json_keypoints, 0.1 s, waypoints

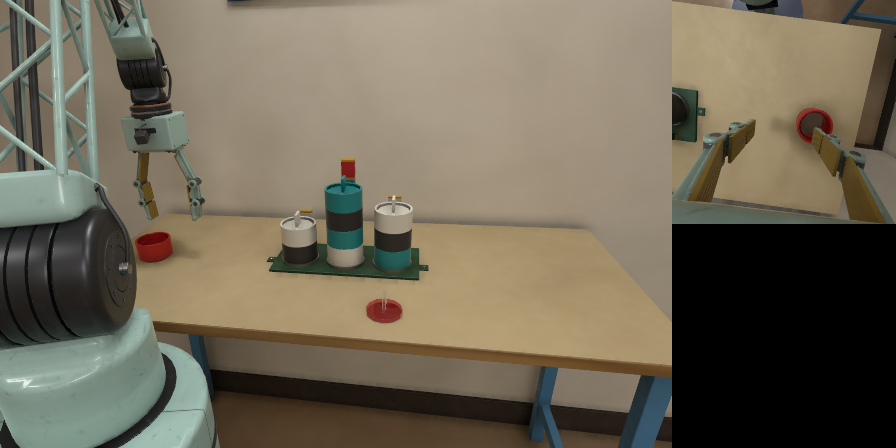R 622 74 911, -1 -2 -100, 23 97 -2, 110. Base. Camera -392 -301 1289, 92 -3 -39, -5 -100 -3
{"arm": {"points": [622.5, 76.0, 1031.1, 606.8, 10.1, 912.6, 636.4, 137.0, 909.7]}, "base": [0.0, 0.0, 0.000]}

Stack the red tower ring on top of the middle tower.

{"arm": {"points": [636.0, 146.1, 1001.6, 621.6, 82.5, 881.7, 650.4, 209.6, 881.6]}, "base": [-0.1, -0.2, 0.000]}
